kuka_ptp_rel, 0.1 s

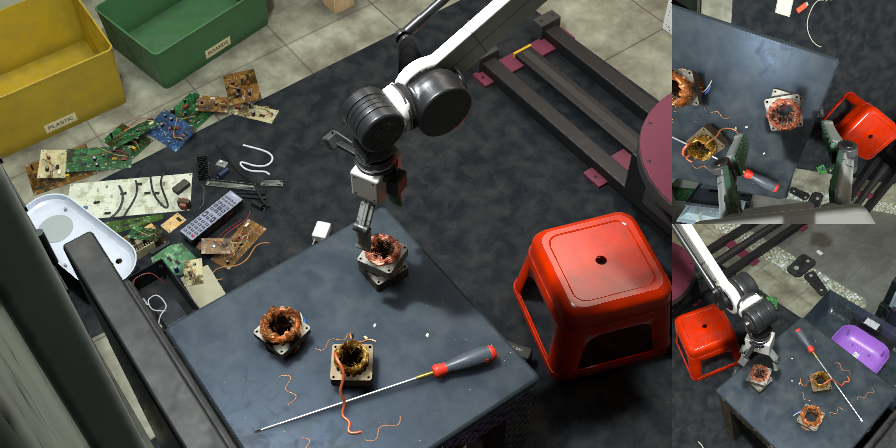R joints 6 64 118 0 90 58, 890 -94 585, 0 0 -100, -90 -43 0, 96. Torso joints 57. Camera 1432 804 1902, -28 -56 -78, -84 54 -8

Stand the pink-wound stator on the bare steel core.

END
